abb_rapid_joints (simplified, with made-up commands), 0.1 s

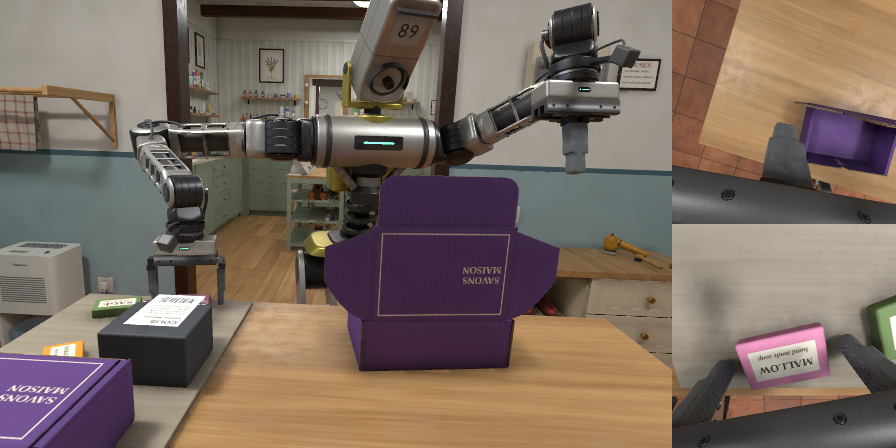R joints 100 99 -119 122 -102 75 -154, 283 -416 26, 0 0 -100, -1 -100 0, 110. L joints 123 32 -106 77 -73 86 -144, 545 178 313, 25 -3 -97, -12 -99 0, 0. Torso joints 393. Base. Camera 1132 -299 355, -96 19 -21, 19 98 3
T_ROB_R: MoveAbsJ [100.3,98.7,-119.0,122.4,-101.7,74.9,-153.7], v10, fine, tool0;
T_ROB_R: g_MoveTo 109.9;
T_ROB_L: MoveAbsJ [122.9,32.2,-106.1,77.4,-72.6,86.4,-144.0], v10, fine, tool0;
T_ROB_L: g_MoveTo 0.0;
Set_torso [393.3];
Set_base [0.0,0.0,0.0];

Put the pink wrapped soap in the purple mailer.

T_ROB_R: g_MoveTo 76.9;
T_ROB_L: g_MoveTo 0.5;
